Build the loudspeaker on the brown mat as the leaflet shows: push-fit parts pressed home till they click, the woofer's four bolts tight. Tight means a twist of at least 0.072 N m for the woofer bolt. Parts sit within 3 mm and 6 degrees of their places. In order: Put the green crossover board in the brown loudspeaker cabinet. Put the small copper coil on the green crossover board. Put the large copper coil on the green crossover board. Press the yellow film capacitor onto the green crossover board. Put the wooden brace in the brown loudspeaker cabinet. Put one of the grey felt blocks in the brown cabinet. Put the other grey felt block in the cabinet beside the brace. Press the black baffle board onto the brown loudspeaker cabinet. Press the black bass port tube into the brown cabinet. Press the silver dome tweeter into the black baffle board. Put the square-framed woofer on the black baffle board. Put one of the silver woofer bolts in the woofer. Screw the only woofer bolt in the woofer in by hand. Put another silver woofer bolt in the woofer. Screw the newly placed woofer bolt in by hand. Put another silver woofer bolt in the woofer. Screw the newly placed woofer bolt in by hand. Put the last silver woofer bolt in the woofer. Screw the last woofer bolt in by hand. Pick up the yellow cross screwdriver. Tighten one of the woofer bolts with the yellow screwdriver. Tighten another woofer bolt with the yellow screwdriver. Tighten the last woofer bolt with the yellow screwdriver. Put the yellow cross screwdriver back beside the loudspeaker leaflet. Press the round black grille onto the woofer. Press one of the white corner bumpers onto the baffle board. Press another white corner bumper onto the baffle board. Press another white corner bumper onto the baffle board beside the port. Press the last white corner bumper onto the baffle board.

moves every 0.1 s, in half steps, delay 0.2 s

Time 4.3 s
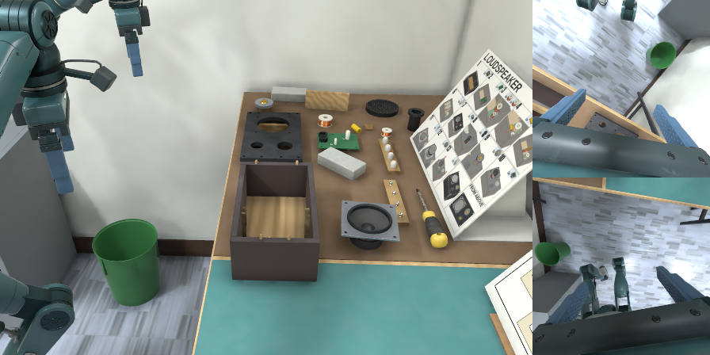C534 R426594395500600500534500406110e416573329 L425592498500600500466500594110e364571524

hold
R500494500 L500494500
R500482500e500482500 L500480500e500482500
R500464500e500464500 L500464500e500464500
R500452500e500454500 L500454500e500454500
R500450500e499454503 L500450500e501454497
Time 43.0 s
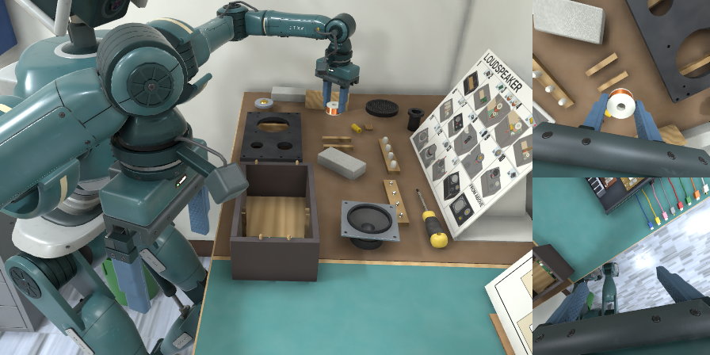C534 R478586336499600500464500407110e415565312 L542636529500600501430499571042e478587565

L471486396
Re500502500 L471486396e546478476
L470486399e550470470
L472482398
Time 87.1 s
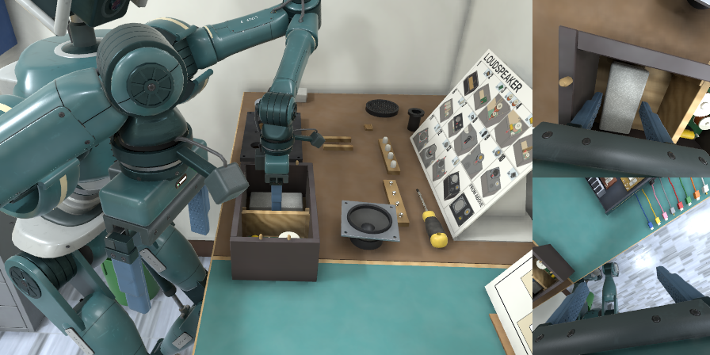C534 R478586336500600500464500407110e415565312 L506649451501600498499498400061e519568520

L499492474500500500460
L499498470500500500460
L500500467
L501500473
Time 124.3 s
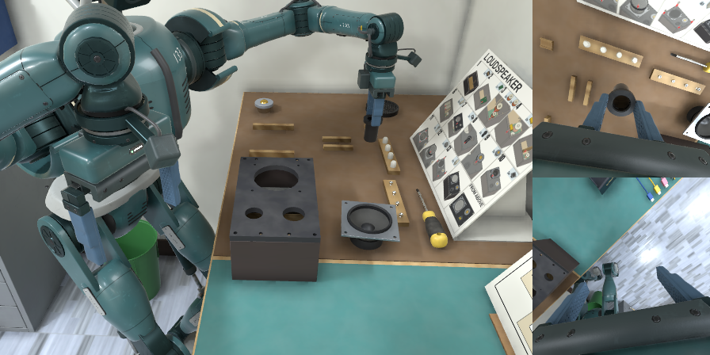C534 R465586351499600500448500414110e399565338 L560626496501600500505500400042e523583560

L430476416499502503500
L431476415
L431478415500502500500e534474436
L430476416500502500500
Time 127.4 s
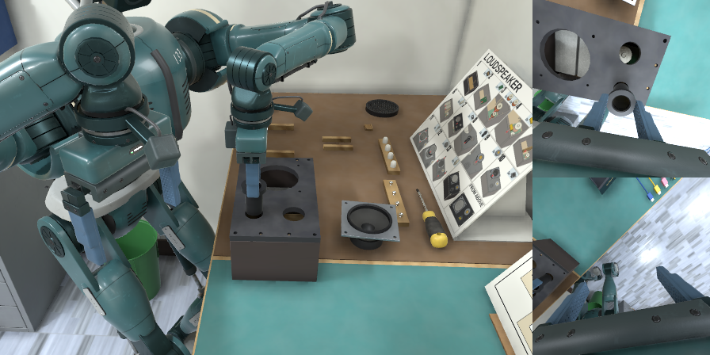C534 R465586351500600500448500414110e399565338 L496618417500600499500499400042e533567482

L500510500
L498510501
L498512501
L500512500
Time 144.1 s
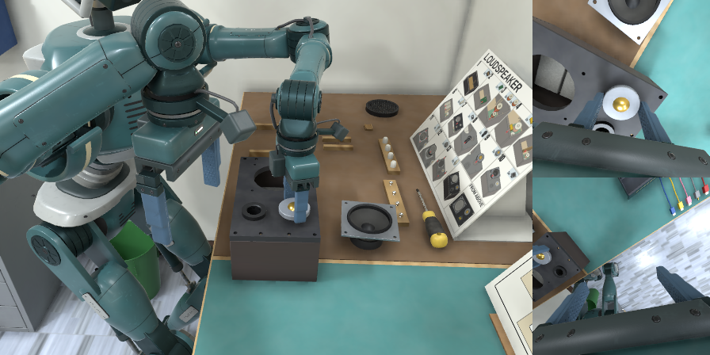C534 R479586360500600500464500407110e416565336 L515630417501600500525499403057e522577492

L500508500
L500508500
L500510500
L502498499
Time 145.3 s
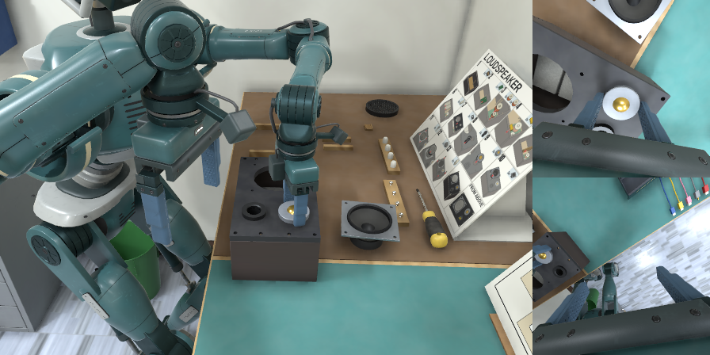C534 R479586360500600500464500407110e416565336 L515631417501600500526499403065e522577492

hold
L498490501
L500468500
L513460505
L535470513
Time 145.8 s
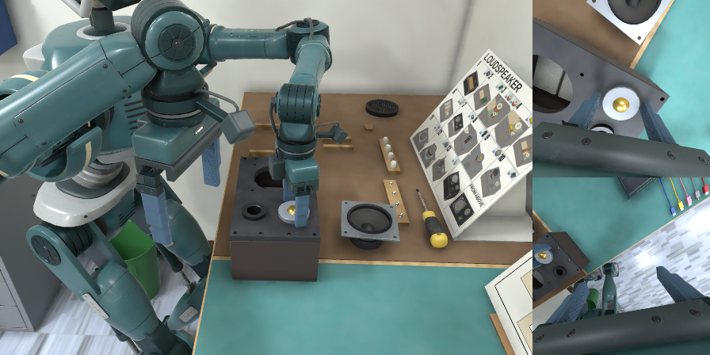C534 R479586360500600500464500407110e416565336 L515630417501600500525499403066e522576492

L561490522500500500538
L580506529
L588516532
L588520532
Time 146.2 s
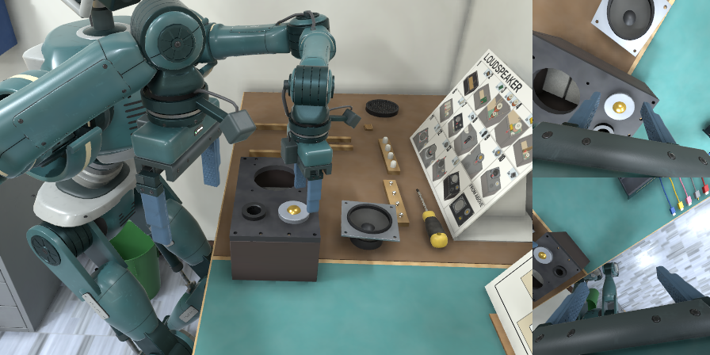C534 R479586360500600500464500407110e416565336 L527625422501600499525499403075e524575497

L588520532
L585518531
L574516527
L553512519
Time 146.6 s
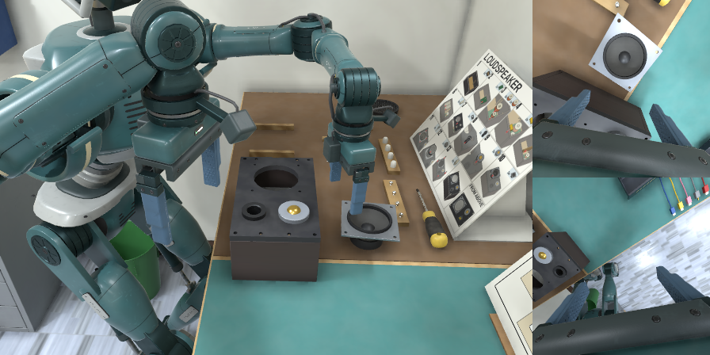C534 R479586360500600500464500407110e416565336 L544629428501600499525499403104e525578501

L535506513
hold
L503502501
hold
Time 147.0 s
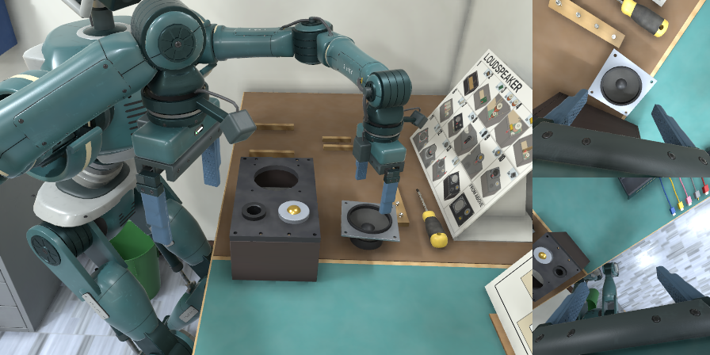C534 R479586360500600500464500407110e416565336 L554631432501600499525499403104e525579501

L500500500
L500508500
L500526500
L499546498501500502500
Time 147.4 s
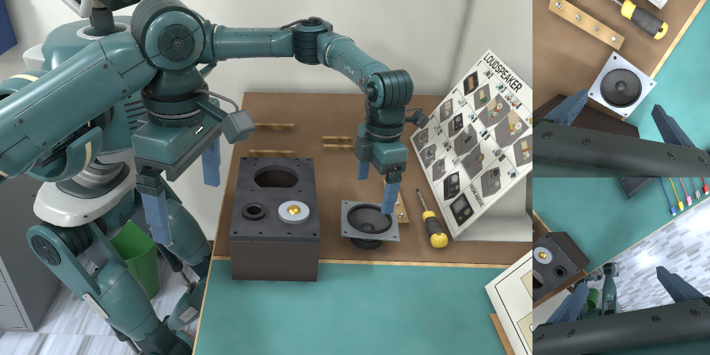C534 R479586360500600500464500407110e416565336 L554631432501600499525499403104e525580501

L499556498
L499554498
L500542500
L500528500
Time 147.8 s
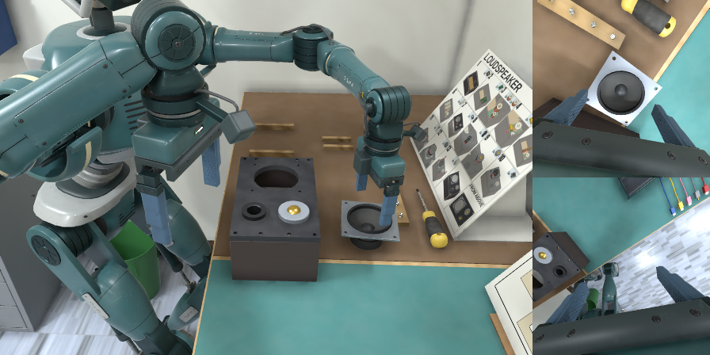C534 R479586360500600500464500407110e416565336 L554641432500600500525500403104e526585501

L500512500
hold
hold
hold
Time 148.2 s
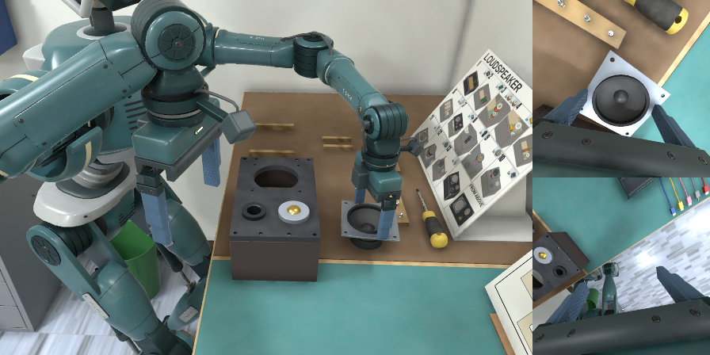C534 R479586360500600500464500407110e416565336 L554646432500600500525500403104e526587501

hold
hold
L498500501
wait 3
L500500500500500500460
L500500500500500500460
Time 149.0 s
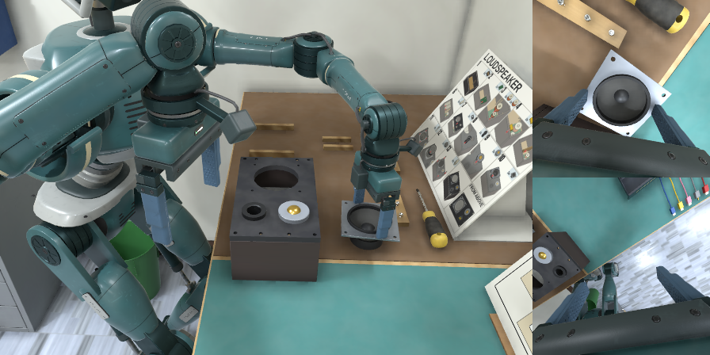C534 R479586360500600500464500407110e416565336 L554646432500600500525500403104e526587501

L500500500500500500460
L500500500500500500460
L500500500500500500490
L500500500500500500490
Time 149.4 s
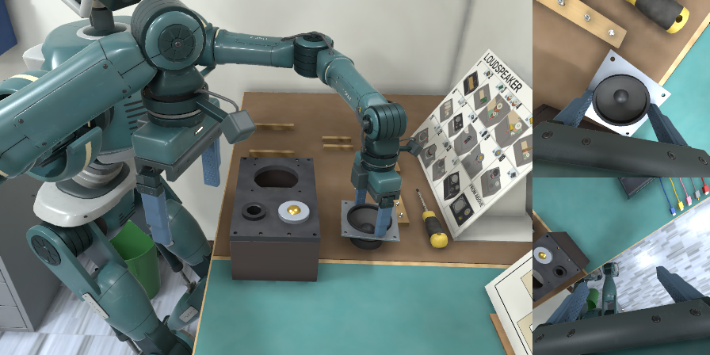C534 R479586360500600500464500407110e416565336 L554646432500600500525500403089e526587501

L501500502500500500490
hold
L500486500
L500460500
L500424500
L500394500
L492390502500498500500
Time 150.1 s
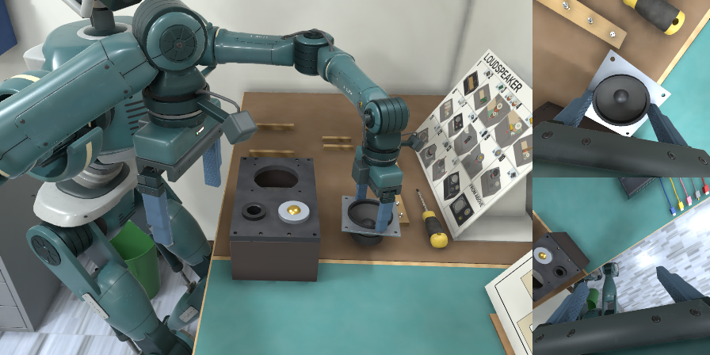C534 R479586360499600500464500407110e416565336 L554636432500600500525500403089e526583501

L478402506
L456426514500498500500
L431446523500494500500
L412462528500494500500
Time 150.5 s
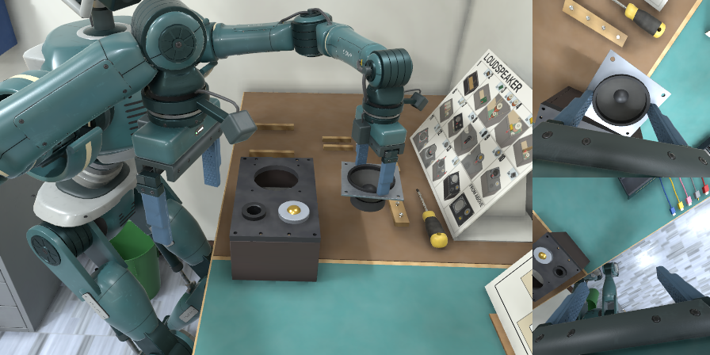C534 R479586360499600500464500407110e416565336 L549619433500600500527500404089e525573504

L401472533500494500500
L394478534500492500500
L394478534501492502500
L396480533501492502500
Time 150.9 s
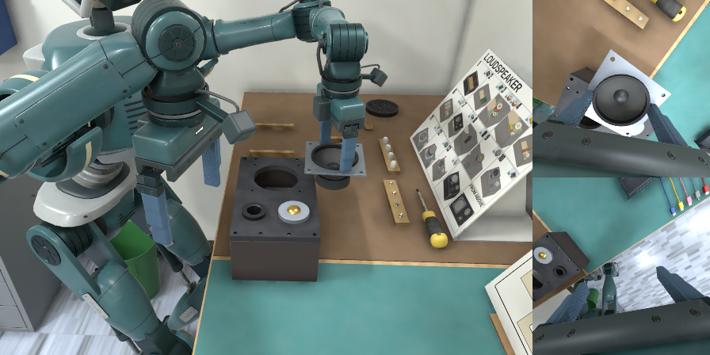C534 R479586360499600500464500407110e416565336 L528613440501600500532499405089e525569514

L403484532498492501500
L423500525e496488515
L459522512501498502500e501500506
L486530504
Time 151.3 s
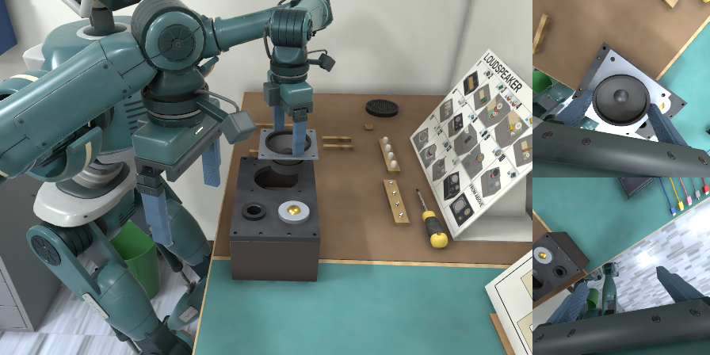C534 R479586360500600500464500407110e416565336 L508610446501600499536499407089e525566519

L497518499
hold
hold
hold
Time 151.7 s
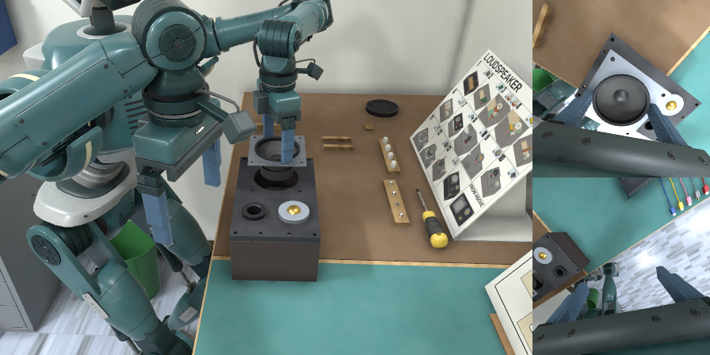C534 R479586360500600500464500407110e416565336 L506615447500600500537500407089e525568519

L500516500
L500536500
L500546500
L500544500
L500540500
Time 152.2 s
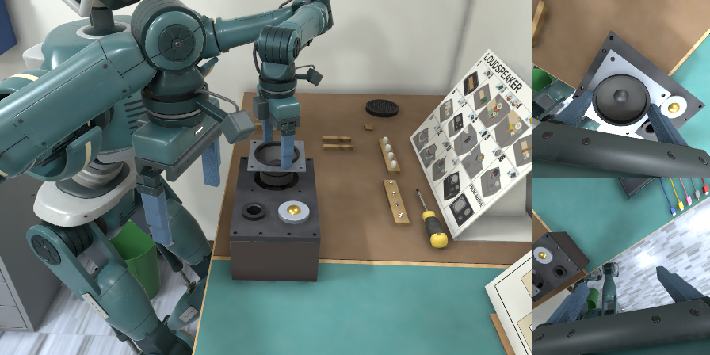C534 R479586360500600500464500407110e416565336 L506621447500600500537500407089e526571519

L498534501
L498516501
L500502500
L500496500
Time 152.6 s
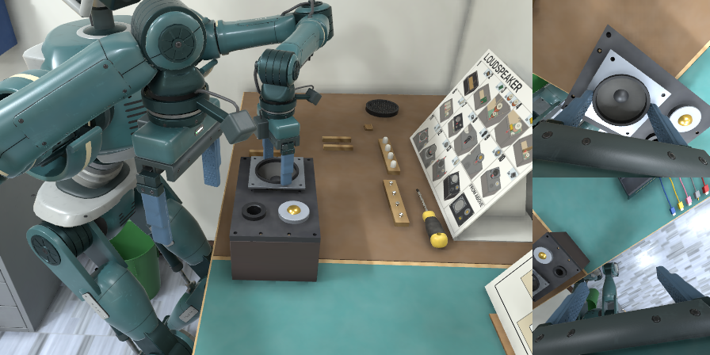C534 R479586360500600500464500407110e416565336 L506629447500600500537500407089e526575519

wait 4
L500498500
L500498500497500499500
L500498500
L500498500
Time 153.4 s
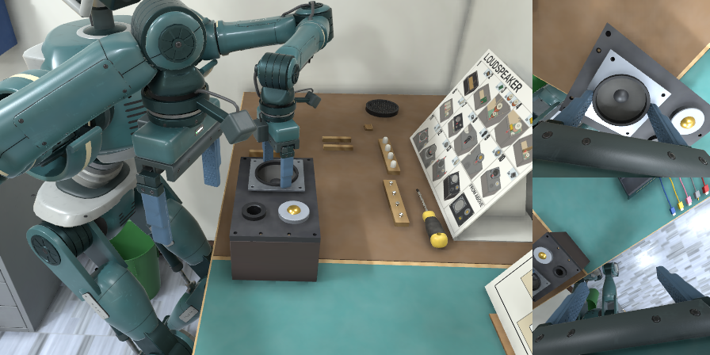C534 R479586360500600500464500407110e416565336 L506630447500600500537500407089e527575519

L500502500
L500504500
L500504500
L500496500
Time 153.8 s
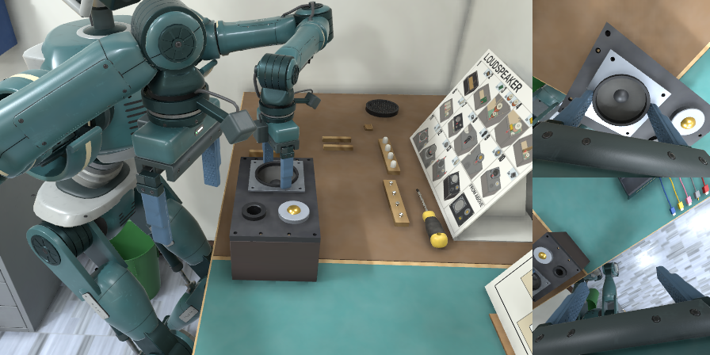C534 R479586360500600500464500407110e416565336 L506631447501600499537499407089e527576519

hold
hold
hold
hold
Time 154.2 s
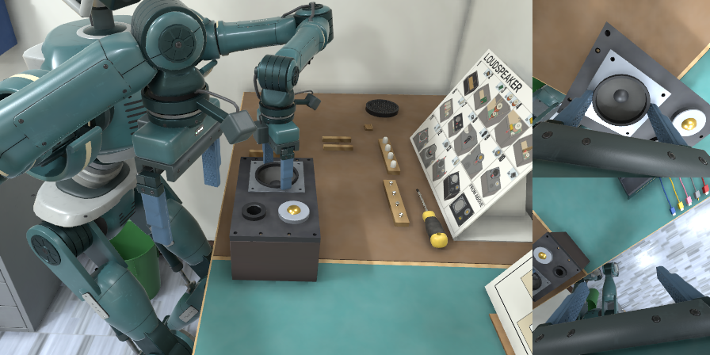C534 R479586360500600500464500407110e416565336 L506631447501600499537499407089e527576519

hold
L500500500500500500514
L500500500500500500510
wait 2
L500496500
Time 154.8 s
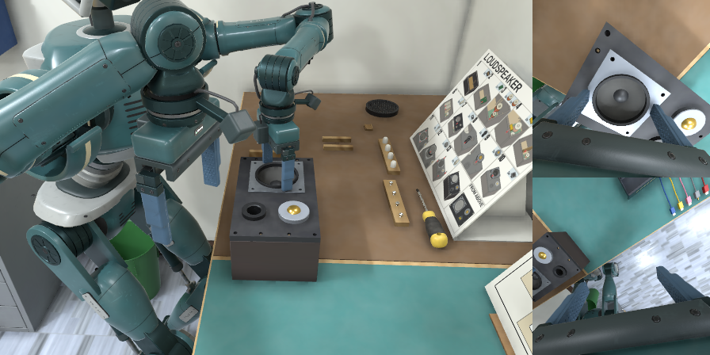C534 R479586360500600500464500407110e416565336 L506631447501600499537499407099e527576519

L503476501
L513464500
L547476500
L579496498500500500460
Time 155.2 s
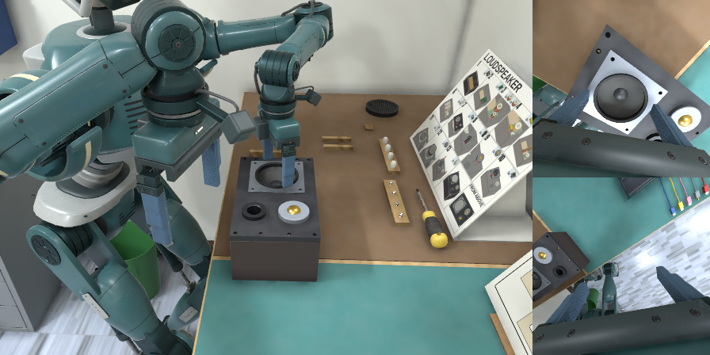C534 R479586360500600500464500407110e416565336 L508626447501600499537499407099e526574520

L595510500500500500460
L599512500502500499460
L599514500502500499460
L599514500499500498460
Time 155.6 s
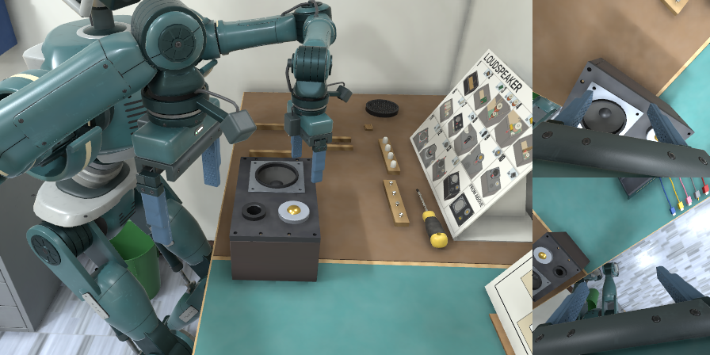C534 R479586360500600500464500407110e416565336 L527627447500600499537499407080e526576522

L599514500499500498460
L601514499502500499460
L598514498502500499467
L598514498499500498500
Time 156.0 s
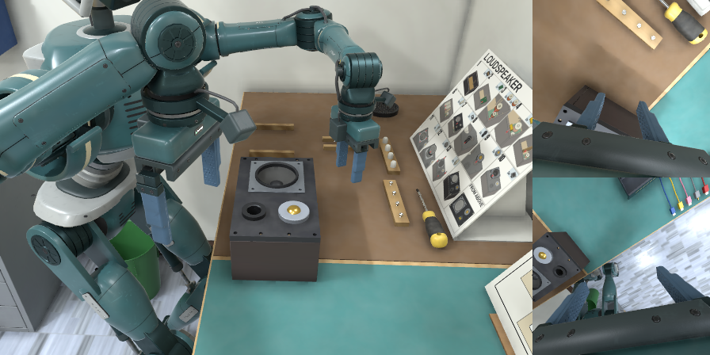C534 R479586360500600500464500407110e416565336 L551630447500600500537500407039e527579518

L598516498
L590522500
L565542498
L537560498
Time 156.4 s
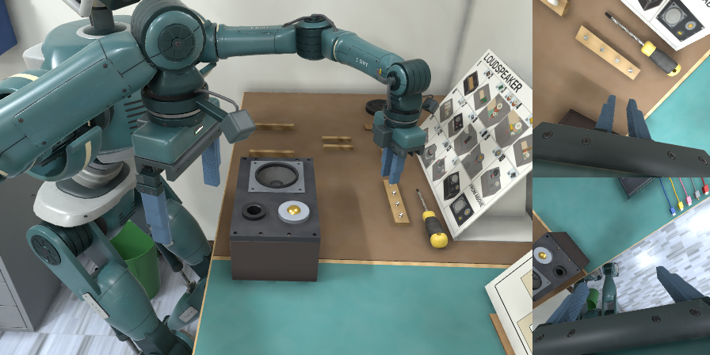C534 R479586360500600500464500407110e416565336 L569634447500600500537500407020e527581509

L514560498
L504544498
L501522497
hold
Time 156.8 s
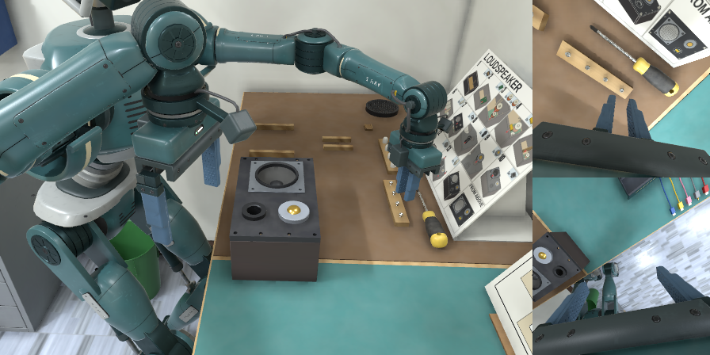C534 R479586360500600500464500407110e416565336 L574645447500600500537500407020e526587505

L500500500
hold
L500506500
L500526500
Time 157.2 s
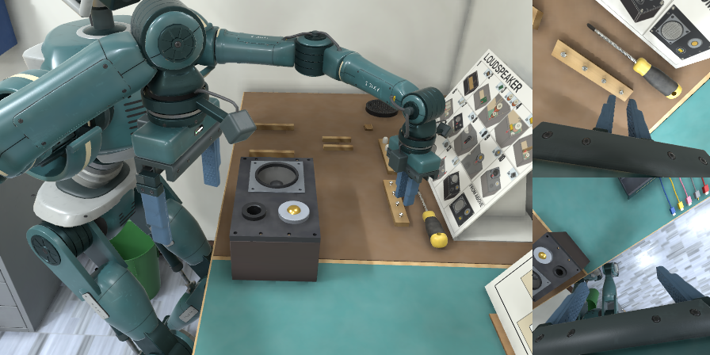C534 R479586360500600500464500407110e416565336 L574646447501600500537499407020e526588505

L500544500
L500550500
L500540500
L500522500
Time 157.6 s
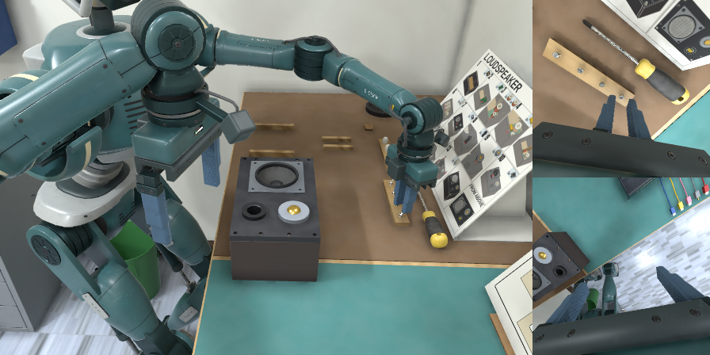C534 R479586360500600500464500407110e416565336 L574654447501600500537499407020e526591504

hold
L500500500
hold
L500500500500500500480
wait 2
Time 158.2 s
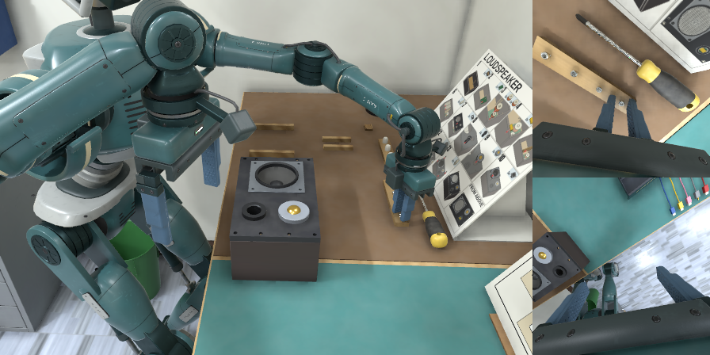C534 R479586360500600500464500407110e416565336 L574657447501600500537499407020e526593504

hold
hold
hold
L500494500
L500472500
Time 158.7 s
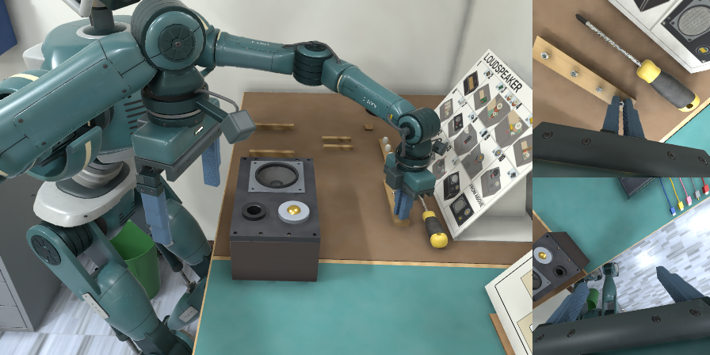C534 R479586360500600500464500407110e416565336 L574656447501600500537499407008e526593504

L500444500
L500420500
L495410503
L478416504501498502500
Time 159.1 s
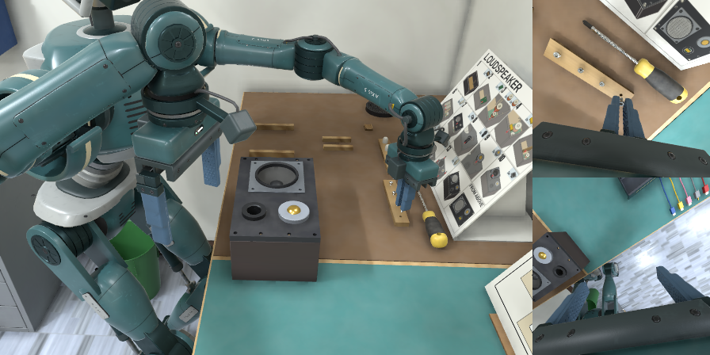C534 R479586360500600500464500407110e416565336 L574646447501600499537499407008e526587505

L459432506501494502500
L436454510501492502500
L416470513500492500500
L403478515500490500500e499482560
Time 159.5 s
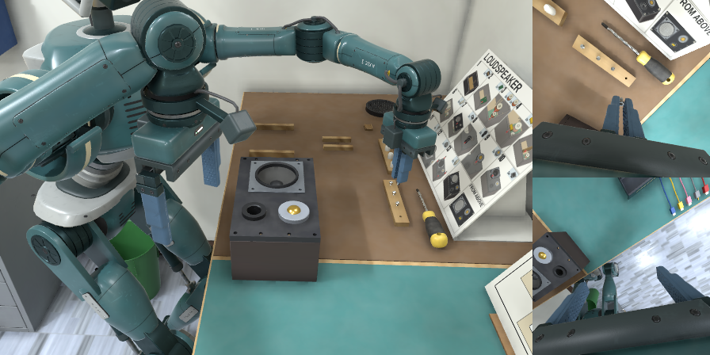C534 R479586360500600500464500407110e416565336 L566631448501600500540500408008e527580512

L399484514501488502500e497484550
L397486515501488502500e496486539
L397486515499488503500e496488533
L397484515499488503500
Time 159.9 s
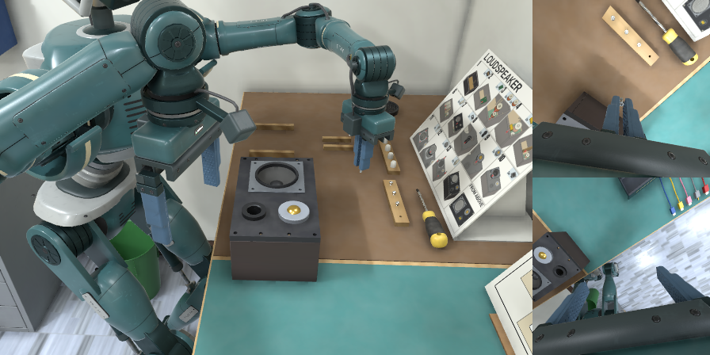C534 R479586360500600500464500407110e416565336 L544627451502600500547499412008e526577524

L399484514501488502500
L399484514501488502500
L397484515499490503500
L399486514499490503500
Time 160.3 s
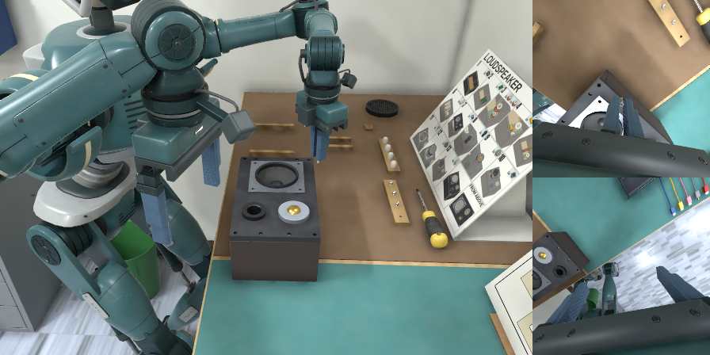C534 R479586360500600500464500407110e416565336 L522623455502600500555499417008e525574529

L400488514501488502500
L407492513501488502500
L421502511501492502500
L452520505501496502500e501494488
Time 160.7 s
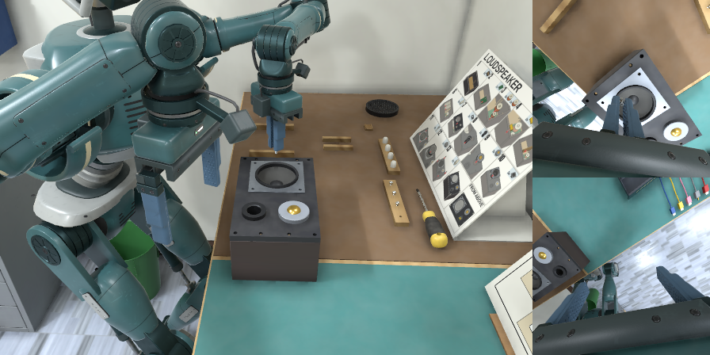C534 R479586360500600500464500407110e416565336 L501620458502600500562499421008e525570528

L483532501
L497522499
L500508500
hold
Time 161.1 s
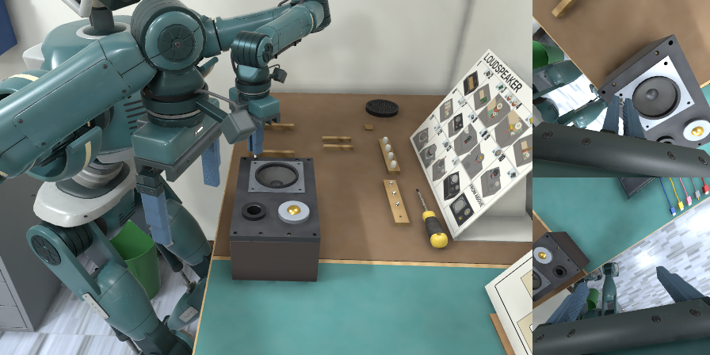C534 R479586360500600500464500407110e416565336 L495625458501600500563499423008e525570527

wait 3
L500502500
L500502500498500501500
L500502500
L500506500
L499510498
